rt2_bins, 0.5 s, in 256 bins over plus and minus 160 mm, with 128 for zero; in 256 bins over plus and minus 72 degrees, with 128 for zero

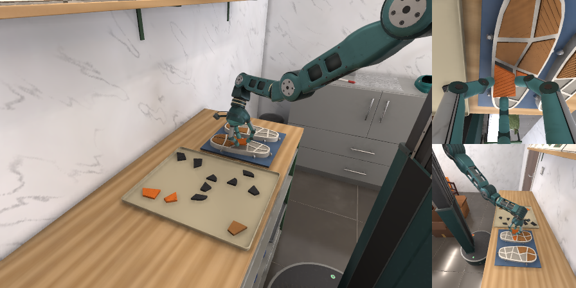R 405 -360 71, -18 -6 -98, -61 -78 16, 41, tips 0 -28 152, 27 15 152, -24 14 152. Base. Camera 416 602 622, 9 -85 -51, -99 -11 1

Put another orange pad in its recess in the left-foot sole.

0 126 128 118 127 128 127 208 128 125 129 133 130 129 123 131 130 128 128 128
